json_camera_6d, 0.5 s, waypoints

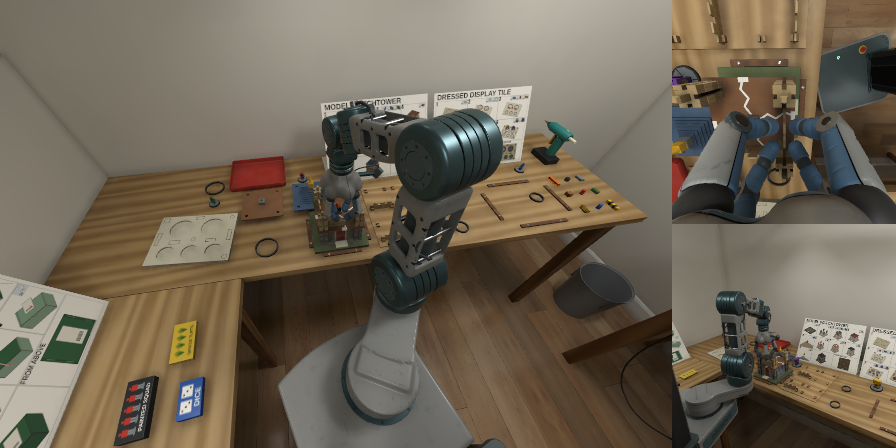R 13 -34 760, 0 64 77, -58 63 -52, 25, tips 0 -22 157, 22 0 157, 0 22 157, -22 0 157. Base. Camera 706, 0 -65 -76
{"arm": {"position": [0.013, -0.034, 0.760], "rotation": [0.815, 0.446, -0.371, -0.580, 0.626, -0.522], "gripper": 0.025, "thumb": [0.000, -0.022, 0.157], "index": [0.022, 0.000, 0.157], "middle": [0.000, 0.022, 0.157], "ring": [-0.022, 0.000, 0.157]}, "base": [0.000, 0.000, 0.000]}

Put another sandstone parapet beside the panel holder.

{"arm": {"position": [0.015, -0.010, 0.787], "rotation": [0.815, 0.441, -0.376, -0.580, 0.621, -0.528], "gripper": 0.008, "thumb": [0.000, -0.014, 0.157], "index": [0.013, 0.000, 0.157], "middle": [0.000, 0.012, 0.157], "ring": [-0.012, 0.000, 0.158]}, "base": [0.000, 0.000, 0.000]}
